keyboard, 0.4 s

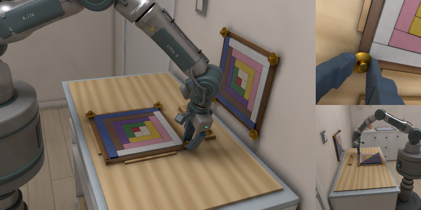R 139 599 857, -10 96 24, -35 -26 90, 22. Base. Camera 1446, 3 49 87, 100 -6 0

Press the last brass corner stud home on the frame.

> d1 r22 w1
